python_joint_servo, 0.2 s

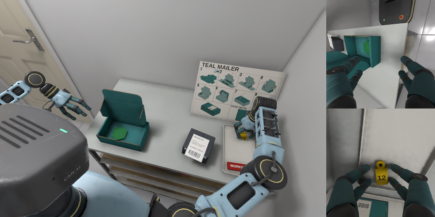R joints 78 52 -77 49 82 -87 -108, 559 -484 819, 0 0 -100, -25 97 0, 43, tips 19 -30 131, 19 30 131, -19 29 131, -19 -29 131. L joints 50 87 -45 108 123 -83 -70, 405 305 934, 0 -58 -82, 0 82 -58, 85, tips 19 51 131, 19 -51 131, -19 -50 131, -19 50 131. Torso joints 604. Base. Camera 47 -204 1548, 61 17 -78, 25 -97 -1
right.servo_j([1.356, 0.912, -1.348, 0.858, 1.436, -1.521, -1.889])
right.gripper.move(0.043)
right.move_thumb(0.019, -0.030, 0.131)
right.move_index(0.019, 0.030, 0.131)
right.move_middle(-0.019, 0.029, 0.131)
right.move_ring(-0.019, -0.029, 0.131)
left.servo_j([0.880, 1.517, -0.789, 1.881, 2.142, -1.455, -1.227])
left.gripper.move(0.085)
left.move_thumb(0.019, 0.051, 0.131)
left.move_index(0.019, -0.051, 0.131)
left.move_middle(-0.019, -0.050, 0.131)
left.move_ring(-0.019, 0.050, 0.131)
torso.move(0.604)
base.move(0.000, 0.000, 0.000)

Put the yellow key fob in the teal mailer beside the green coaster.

right.servo_j([1.354, 0.910, -1.348, 0.855, 1.436, -1.519, -1.890])
right.gripper.move(0.033)
right.move_thumb(0.019, -0.023, 0.130)
right.move_index(0.019, 0.021, 0.130)
right.move_middle(-0.019, 0.019, 0.129)
right.move_ring(-0.019, -0.019, 0.129)
left.servo_j([0.880, 1.514, -0.788, 1.880, 2.141, -1.457, -1.225])
left.move_ring(-0.019, 0.051, 0.131)
